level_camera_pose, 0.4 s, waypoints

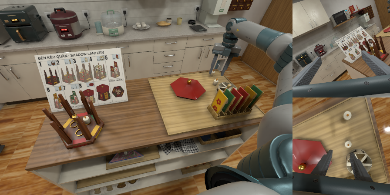R 432 470 693, -3 100 -7, 94 0 -34, 56. L -611 289 64, 24 7 97, 92 32 -25, 128. Base. Head -28 45. Camera 581, 0 70 71, 100 0 0
R608617423497600493594500466056 L347572266524507597592532475128 B500500500 E500500

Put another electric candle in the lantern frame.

R616622427498600494595500468056
